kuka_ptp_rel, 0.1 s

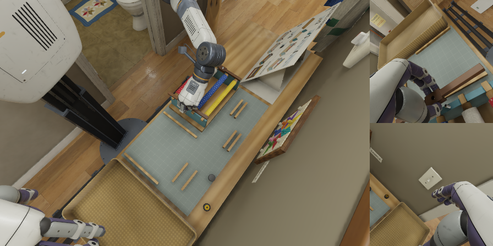R joints 102 63 -67 129 -98 97 -117, 445 -230 520, 0 0 -100, 100 0 0, 96, tips 15 -12 123, 21 106 124, 4 106 125, -13 107 122, -28 104 102. L joints 42 50 -59 100 93 -69 -66, 444 172 153, 0 1 -100, 20 98 1, 16, tips 15 -31 124, 23 -63 125, 6 -62 125, -10 -43 56, -22 -42 51. Torso joints 905. Base. Camera 593 -128 802, -18 32 -93, 90 44 -2

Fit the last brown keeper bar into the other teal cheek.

R: PTP_REL {A1 0.01, A2 0.05, A3 0.02, A4 0.05, A5 0.03, A6 0.00, A7 0.00}
L: PTP_REL {A1 -0.25, A2 0.20, A3 -0.03, A4 -0.01, A5 0.03, A6 0.11, A7 -0.42}
L: GRIP(1.7)
